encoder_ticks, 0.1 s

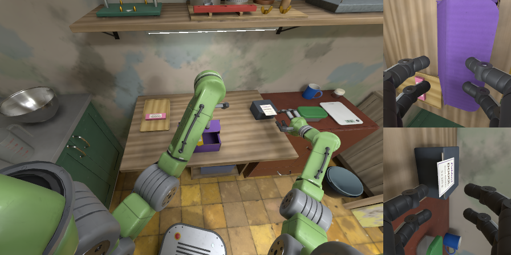R joints 28 11 46 41 74 -65 -45, 743 -359 118, 87 31 -38, 36 12 93, 44, tips 18 -30 147, 18 29 146, -18 30 146, -18 -30 147. L joints -24 -8 88 55 45 -151 93, 541 65 231, 41 12 -91, -87 -25 -42, 44, tips 18 30 146, 18 -30 146, -18 -30 146, -18 29 147. Torso joints 707. Base. Camera 109 14 689, 63 13 -77, 20 -98 0
2370,2178,2569,2515,2885,1306,1541,44,18,-30,147,18,29,146,-18,30,146,-18,-30,147,1771,1955,3047,2674,2562,330,3108,44,18,30,146,18,-30,146,-18,-30,146,-18,29,147,707,0,0,2048

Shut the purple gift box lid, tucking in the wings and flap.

2370,2173,2584,2492,2890,1315,1526,36,18,-24,147,18,24,146,-18,25,146,-18,-24,147,1766,1930,3017,2714,2538,358,3092,50,18,34,146,18,-34,146,-18,-34,146,-18,34,147,710,0,0,2048
